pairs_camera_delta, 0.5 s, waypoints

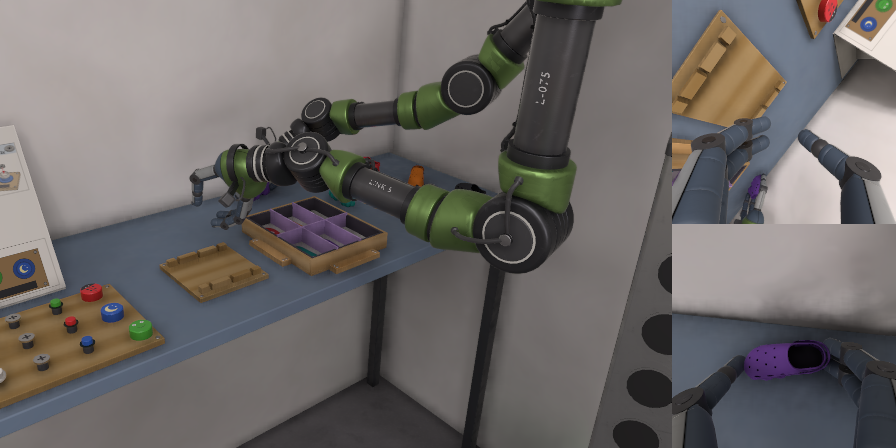R -188 -86 1506, -52 54 66, 60 -32 73, 82, tips 0 -49 145, 12 50 147, -12 50 147. L -222 -27 1128, -59 50 63, -75 -63 -20, 30, tips 0 24 145, 12 -23 147, -12 -23 147. Base. Camera 594, 4 -90 -42

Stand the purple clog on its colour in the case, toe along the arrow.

R: position x=+0 y=-5 z=-3 grip=-15 thumb thumb_x=+0 thumb_y=+10 thumb_z=+0 index index_x=+0 index_y=-9 index_z=+0 middle middle_x=+0 middle_y=-8 middle_z=+0 | L: position x=+0 y=-1 z=+0 rotation rx=-0.8 ry=+0.0 rz=+0.2 grip=-1 thumb thumb_x=+0 thumb_y=+0 thumb_z=+0 index index_x=+0 index_y=+0 index_z=+0 middle middle_x=+0 middle_y=+0 middle_z=+0 | base forward=+0 left=+0 turn_left=+0.0
